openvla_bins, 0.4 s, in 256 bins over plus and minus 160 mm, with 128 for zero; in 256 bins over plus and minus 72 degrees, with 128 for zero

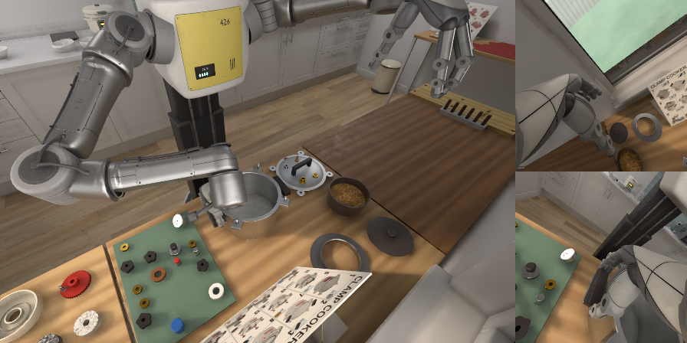R -135 125 722, -2 71 71, -48 -63 61, 78, tips 11 5 134, 27 99 135, 7 99 135, -11 47 60. L 251 -166 408, -2 70 71, -61 -57 55, 104, tips 9 10 133, 25 -112 135, 6 -113 135, -11 -113 131. Base. Camera 703, 2 -71 -71

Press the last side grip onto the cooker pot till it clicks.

128 135 135 128 128 128 155 128 127 128 128 130 129 128 130 129 128 128 128 128 128 128 128 128 128 255 128 128 128 128 128 128 128 128 128 128 128 128 128 128 128
